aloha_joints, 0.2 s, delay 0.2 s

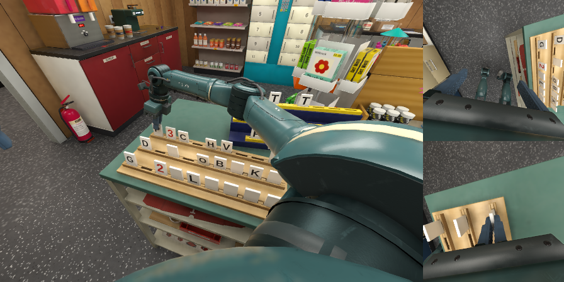R joints 79 34 -73 54 -96 80 -10, 640 -268 75, 17 19 -97, 48 -88 -9, 6. L joints 124 28 -100 89 -60 97 -120, 448 106 307, 0 0 -100, 0 -100 0, 110. Torso joints 337. Base. Head -43 41. Camera 91 -57 473, 55 -51 -66, -68 -73 0
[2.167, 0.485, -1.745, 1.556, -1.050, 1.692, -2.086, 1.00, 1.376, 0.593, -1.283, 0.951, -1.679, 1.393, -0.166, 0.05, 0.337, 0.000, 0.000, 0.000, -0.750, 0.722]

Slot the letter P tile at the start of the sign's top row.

[2.167, 0.484, -1.745, 1.556, -1.050, 1.692, -2.085, 1.00, 1.511, 0.644, -1.252, 0.997, -1.641, 1.552, -0.150, 0.00, 0.337, 0.000, 0.000, 0.000, -0.750, 0.722]
